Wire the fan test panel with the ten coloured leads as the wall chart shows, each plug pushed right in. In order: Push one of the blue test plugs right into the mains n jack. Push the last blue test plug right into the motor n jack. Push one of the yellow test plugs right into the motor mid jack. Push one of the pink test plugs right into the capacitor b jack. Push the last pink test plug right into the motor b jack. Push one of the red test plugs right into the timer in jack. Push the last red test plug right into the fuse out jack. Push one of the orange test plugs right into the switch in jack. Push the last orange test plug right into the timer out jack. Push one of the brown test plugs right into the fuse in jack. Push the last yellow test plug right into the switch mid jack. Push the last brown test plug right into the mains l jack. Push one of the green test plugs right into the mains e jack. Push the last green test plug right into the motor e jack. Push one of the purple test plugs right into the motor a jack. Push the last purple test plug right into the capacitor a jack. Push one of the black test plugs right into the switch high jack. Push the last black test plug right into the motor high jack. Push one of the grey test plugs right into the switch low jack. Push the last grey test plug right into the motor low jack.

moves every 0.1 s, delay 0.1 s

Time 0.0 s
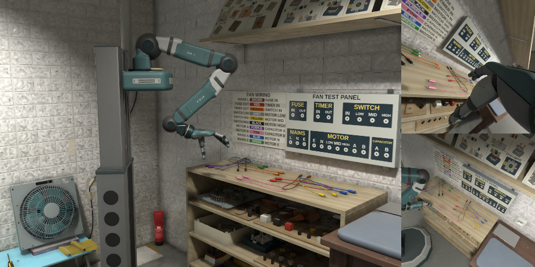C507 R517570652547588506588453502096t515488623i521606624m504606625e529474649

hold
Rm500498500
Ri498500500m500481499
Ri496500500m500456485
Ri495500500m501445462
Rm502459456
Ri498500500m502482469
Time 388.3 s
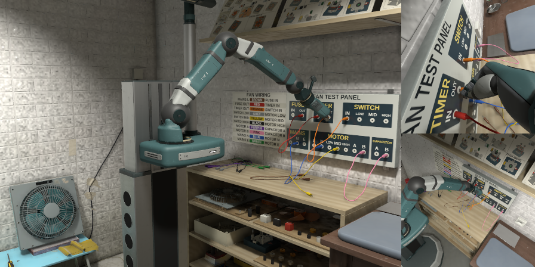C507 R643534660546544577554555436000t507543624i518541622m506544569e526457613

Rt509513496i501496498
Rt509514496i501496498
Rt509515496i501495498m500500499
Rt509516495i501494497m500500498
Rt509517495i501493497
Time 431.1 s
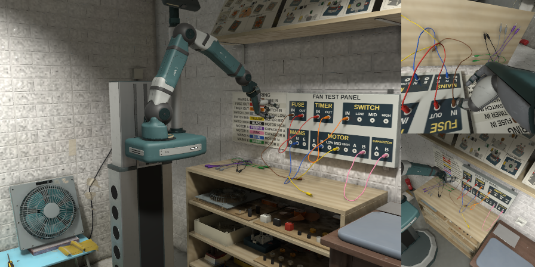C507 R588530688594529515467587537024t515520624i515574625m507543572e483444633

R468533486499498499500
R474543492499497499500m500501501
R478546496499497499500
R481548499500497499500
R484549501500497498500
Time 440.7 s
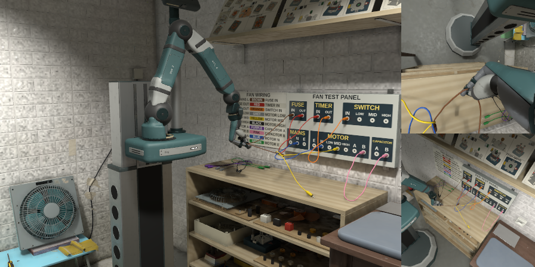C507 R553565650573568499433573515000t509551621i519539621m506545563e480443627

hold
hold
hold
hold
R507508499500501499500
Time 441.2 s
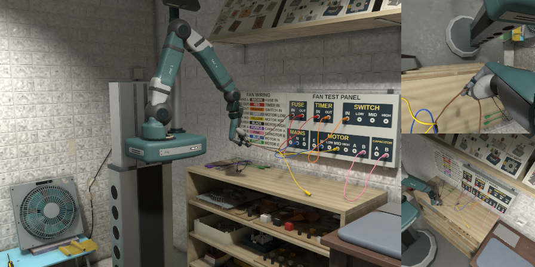C507 R553564649573568498432572515000t509551621i519539621m506545563e480442626

R515515497501502497500
R520519497501503497500
R520520496501503496500
R520521496502503496500
R520521497502503496500
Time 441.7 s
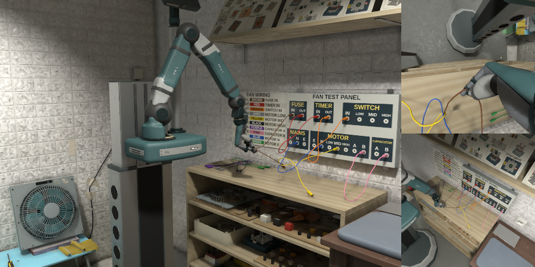C507 R561572648575565496436575519000t509551621i519539621m506545563e490446629

R520522497502503495500
R520522498502502494500
R519522500502501494500
R519522502502501493500
R520521503503501492500
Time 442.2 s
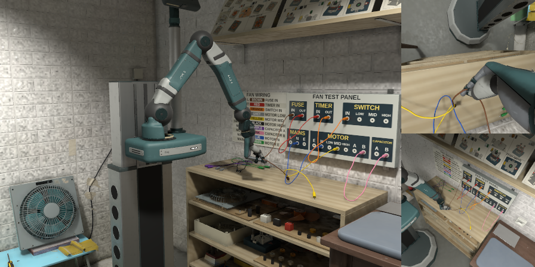C507 R573584647581558495444579524000t509551621i519539621m506545563e503454632

R520519504503500492500
R519514505502500492500
R516509506502500494500
R510504504
hold
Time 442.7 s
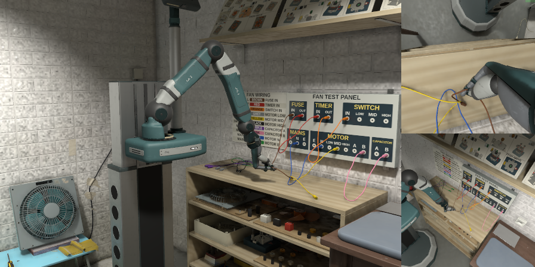C507 R584592649588547496456585528000t509551621i519539621m506545563e514463635

R500499500500500499500
hold
hold
Rt509520491
Rt508507497i501496498m500500502
Rt506483503i497521505m500497505
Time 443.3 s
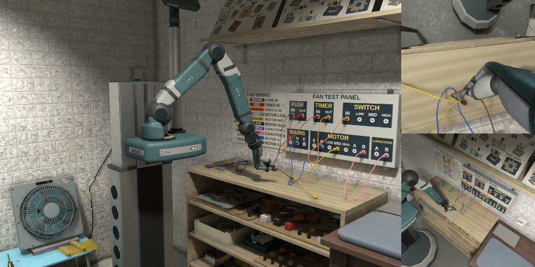C507 R584592650589546497457586528000t509551621i519539621m506545563e514463635

Rt505468503i496536505m500499507
Rt505467503i496536504m500499509
Rt506469503i497534503m500500503
Rt503486500i500513500m500500502
Rt502495500m500500502
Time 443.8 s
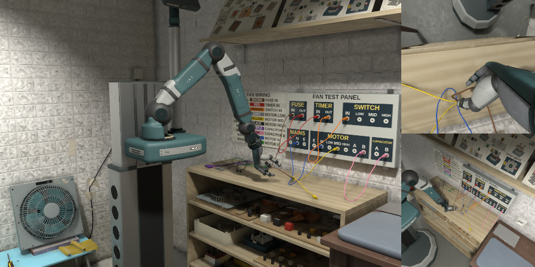C507 R584592650589546497457586528029t514517624i515578625m506543571e514463635

Rm500500503
hold
hold
hold
R493499500500502504500
R486498501500504507500
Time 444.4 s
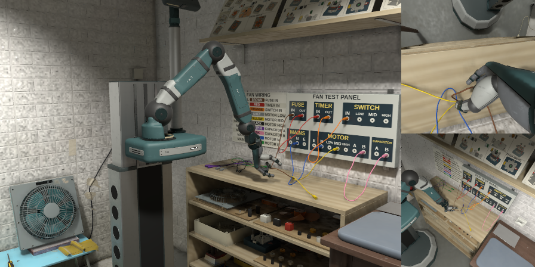C507 R584592650589546497457586528032t515514624i515580625m506543574e514463635

R483497500501506508500
R483497498502508508500
R486496496502510507500
R488496495502510506500
R490496495502510505500
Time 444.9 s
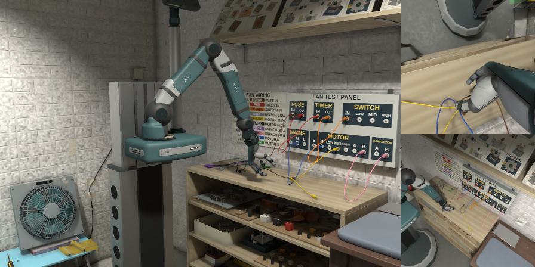C507 R576591649581558487450578536032t515514624i515580625m506543574e510459635

R490497494502511505500
R490497494502511505500
R491496494502511504500
R491496494502511504500
R491497494502511505500
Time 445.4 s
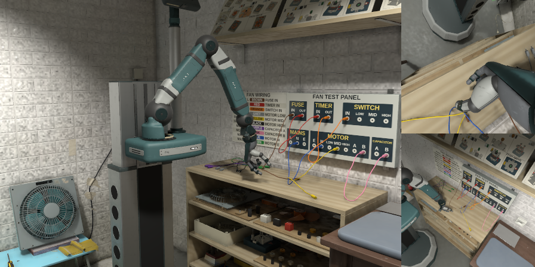C507 R570590645571565474452572549032t515514624i515580625m506543574e507457634

R492497494501510504500
R494497495501508503500
R497498497501505502500
hold
R500500500500500500500
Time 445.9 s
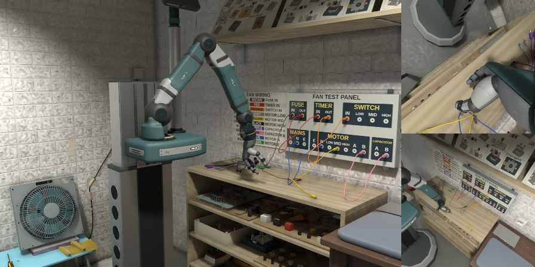C507 R566588642562570465456568558032t515514624i515580625m506543574e505455633

hold
B501500500
B508500501
B520500502
B535500503
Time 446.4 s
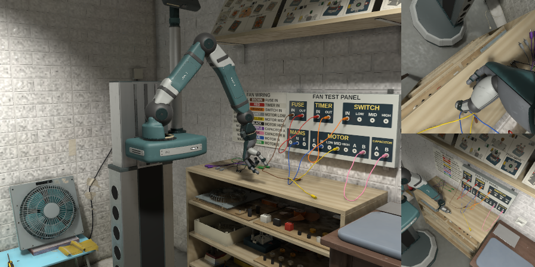C507 R567588641562570465456568558032t515514624i515580625m506543574e506455632

B547500503
B555500504
B559500505
B560500505
B556500505
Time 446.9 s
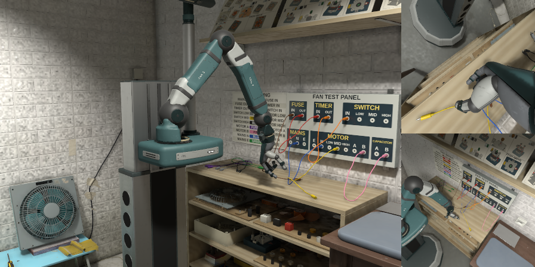C507 R585588621563570466455568558032t515514624i515580625m506543574e522455613

B548500504
B537500503
B524500502
B510500501
hold
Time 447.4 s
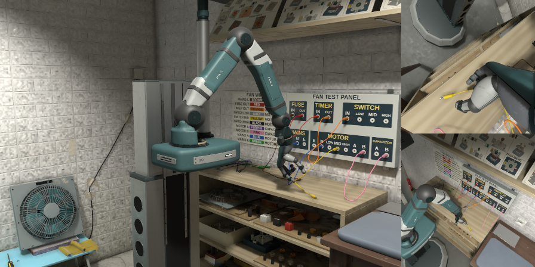C507 R598588606563570467454568557032t515514624i515580625m506543574e537455596

hold
hold
hold
hold
hold
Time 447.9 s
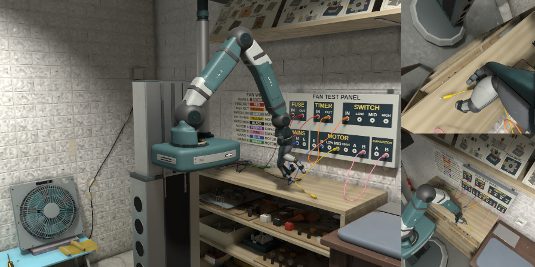C507 R598588607563570467454568557032t515514624i515580625m506543574e538455595

R501501500501504500500t500506500i500494500
R503502499502508499500t500512500i500488500
R505502499504512498500t500512500i500488500
R506502500505515498500t500505499i500495499
R506503500505517499500t501517496i502483496m500500498
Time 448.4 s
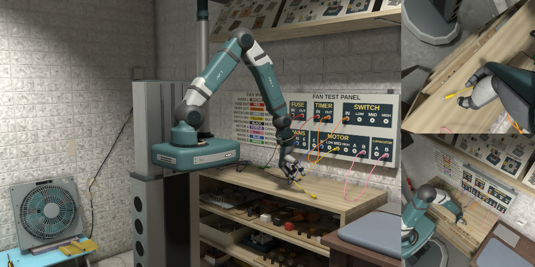C507 R599589606559571461464566566016t515525624i516569625m506543574e539456595

R506503499506517499500t500502499i500496499m500501500
R507503499506518498500t501514496i502484495m500500498
R507503499506518498500t500493502i499506502m500500501
R507503499506517498500t500506499i500495499m500500499
R507503499507517498500t499492503i498510503m500500502
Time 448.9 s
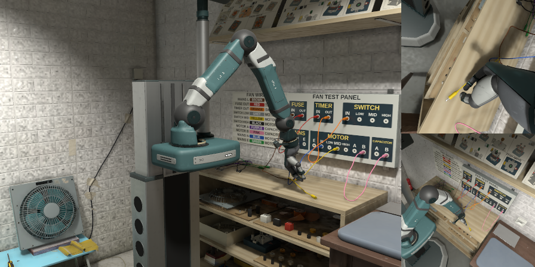C507 R603591605546574452490558581003t516533622i517559623m506544573e541458595

R506503499507517498500m500500501
R507503499507517498500
R507502498507517499500
R507502498507517499500
R507503498507517498500
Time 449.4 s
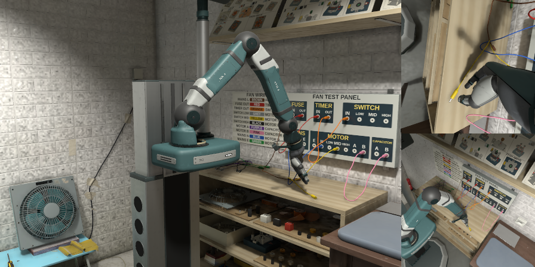C507 R606593604532580449519548586012t515528625i515565625m506544574e544460594

R507503498508517498500
R506503498508517498500
R506503498508516499500
R507502498508516499500
R507502497508516498500
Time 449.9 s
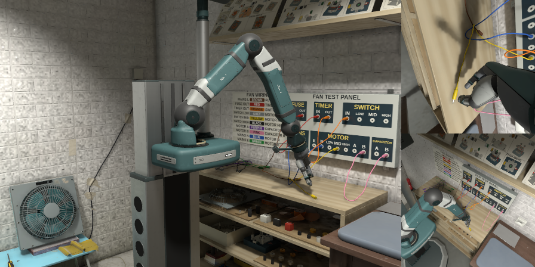C507 R609595604518586453548534581012t515527625i515566625m506544574e546461593

R506503497508516498500
R506503497509516499500
R507502498509517499500
R506503497509516498500
R506503497509516498500
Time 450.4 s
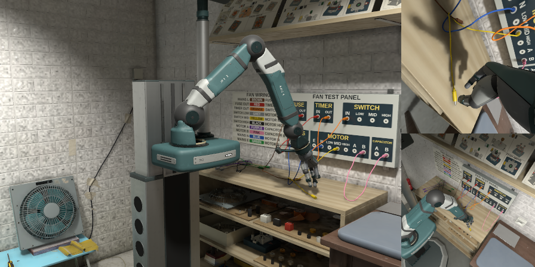C507 R612596603507593463572521566012t515527625i515566625m506544574e548463592

R506503497509516498500
R506503497509516498500
R506503496509516498500
R506502496509515498500
R506502496510515498500
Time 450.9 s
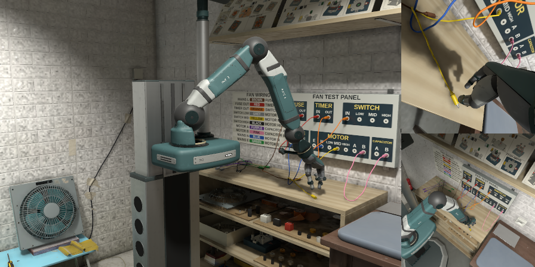C507 R616598602502598479589508544012t515527625i515566625m506544574e551465590

R505503497509515499500
R504503497509513499500
R504502497507510498500
R503501498505507498500
R501501499
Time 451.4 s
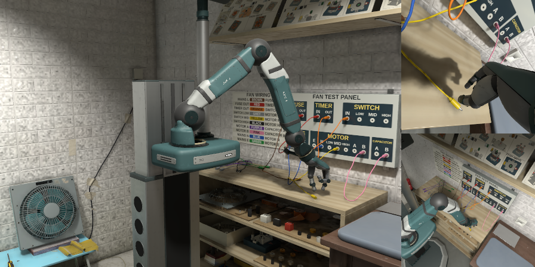C507 R618600601501600494597500523012t515527625i515566625m506544574e553467588

hold
hold
hold
R490505495501502501500
R482511492502504501500
R486516493
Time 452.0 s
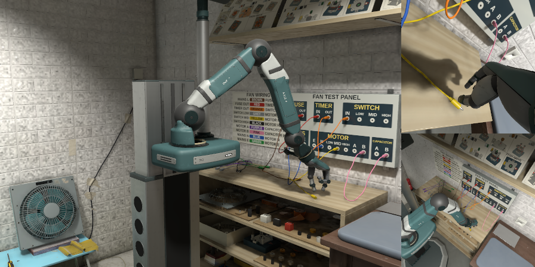C507 R617601600501600495598500520012t515527625i515566625m506544574e553467588

R493517496501501500500
R497511498500501500500
hold
hold
hold
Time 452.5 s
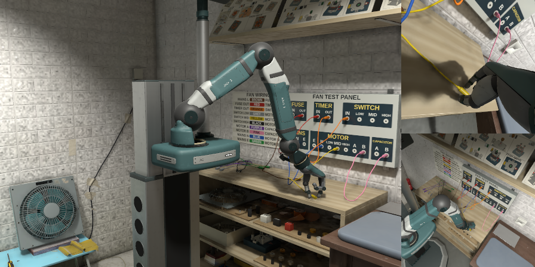C507 R612606598501600497599500517011t515528624i515566625m506544574e556470587

Rt500505500i500496500
hold
Rt500506500i500495500
Rt500506500i500495500
R501503500t500507499i501495500
Rt500508499i501495500
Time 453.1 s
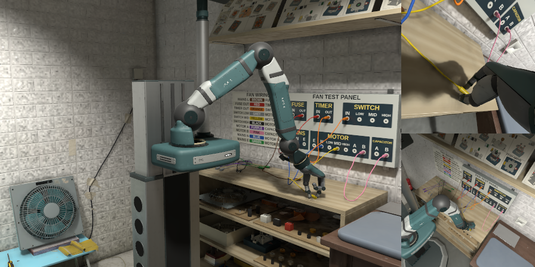C507 R612606598500600497599500517007t515530625i515561626m506544574e556470587

Rt500508499i501495500
Rt500505499i500495500
Rt501507498i501495498
Rt502513496i502490496m500500497
Rt502518493i502486493
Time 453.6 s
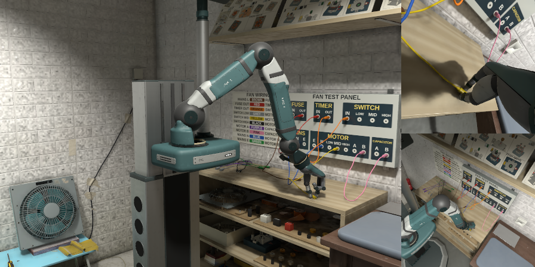C507 R612606598501600497599500517001t515533625i516556626m506544574e556470587

Ri502486494m500500497
Rt502518494i503485494m500500497
Rm500500497
Rm500500497
R500502500
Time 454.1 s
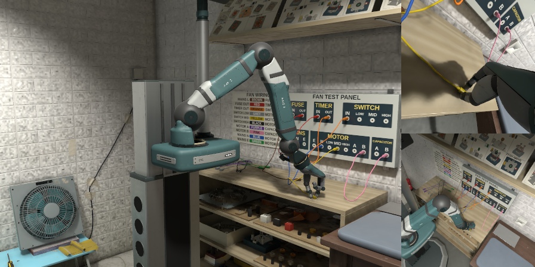C507 R612606598501600497599500517000t515535624i517556625m506544569e556470587

R497498499500501503500m500500497
R493493497500502506500
R488490496501504508500
R485489496502506509500t503515495i501483493m500500497
R485492496502507509500
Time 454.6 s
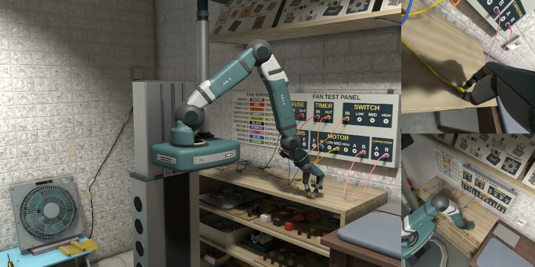C507 R609604597493600498599507514000t514536624i518557626m506544566e553467587

R485495496503507509500
R484498496503508508500i503484494m500501499
R483499497503508508500
R483499497502508508500
R483499497502508507500
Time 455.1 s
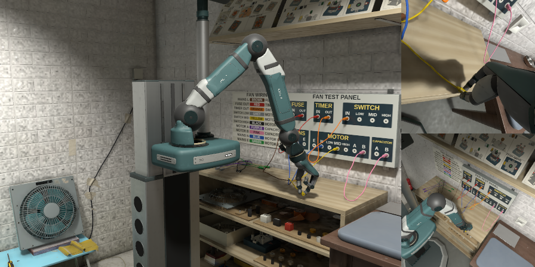C507 R600601595478597505597522500000t515536624i516557626m506545563e549463585

R481500497502509506500
R480500497502509506500
R480500497502509507500
R479500497502510507500
R478500496502510506500
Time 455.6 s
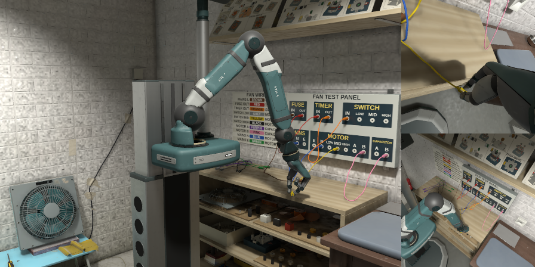C507 R589601594467593514593535486000t515536624i517557626m506545563e546460584

R478501493502510505500
R478501489501510504500
R478501484501510503500
R478501479501511501500
R480500475501511499500
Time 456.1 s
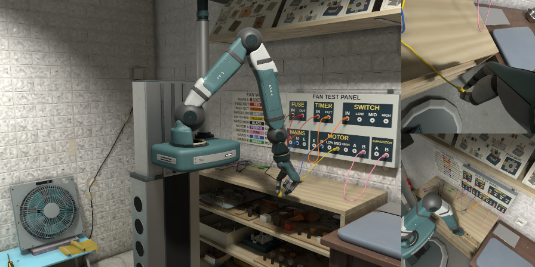C507 R577601590463590524585543470000t515536624i517557626m506545563e544458581

R484500476500509499500
R488501480500507499500
R494501488
R498500495500501500500
hold
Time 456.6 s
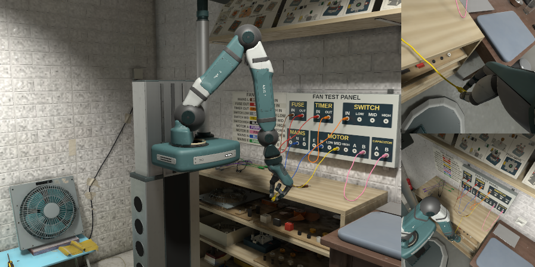C507 R570602580469590530581542458000t515536624i517557626m506545563e542457575

hold
hold
hold
hold
hold
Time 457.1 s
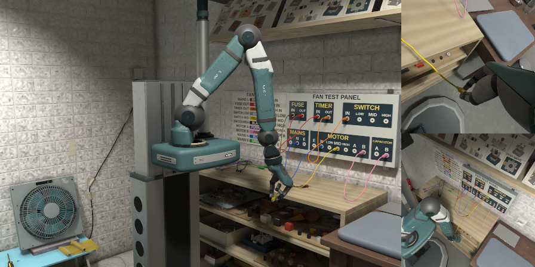C507 R569602580469590530580542457000t515536624i517557626m506545563e542456575

hold
hold
hold
hold
hold
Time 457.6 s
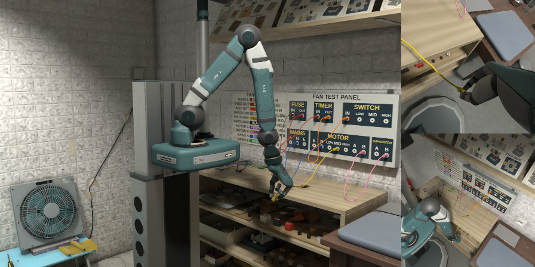C507 R569602580469590530580542457000t515536624i517557626m506545563e542456575

hold
hold
R500500499
R498500493500501500500t504515495i502483493
R496500485499501501500
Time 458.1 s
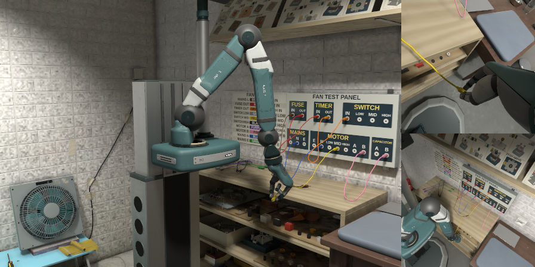C507 R569602579469590530580542457000t515536624i517557626m506545563e542456575

R495500481499501501500
R496500479499502501500
R496500478499503501500
R496500477499504500500
R496500477499504499500
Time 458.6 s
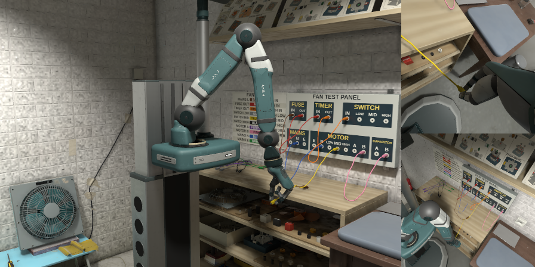C507 R567602569469590529578542453000t517536624i516556625m506545563e541456569

R496499478499505499500
R496499479499505499500t501515495
R497500482499504500500
R498500489
R499500495
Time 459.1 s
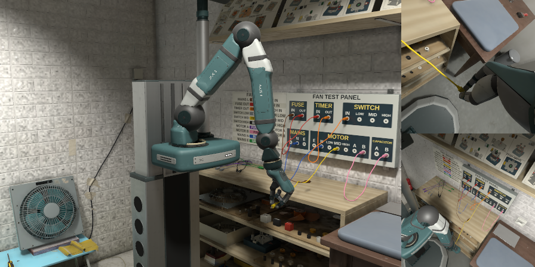C507 R566602559472591531574541446000t516536624i516556625m506545563e539456562

hold
hold
hold
hold
hold
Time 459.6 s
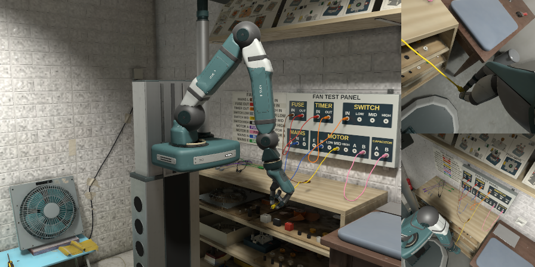C507 R566602558472591530574541446000t516536624i516556625m506545563e539456561

Rt500515495i503483493
hold
R500500499500501500500
R499501497500502499500
R497501495500503499500
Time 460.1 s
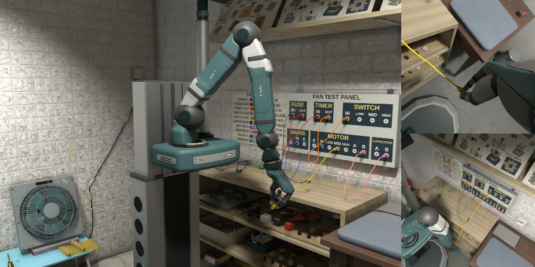C507 R566602558472591531574541446000t515536624i516556625m506545563e539456561

R497501493500504500500
R497502493500504500500
R497502493500503500500
R497501494500503500500
R498501496
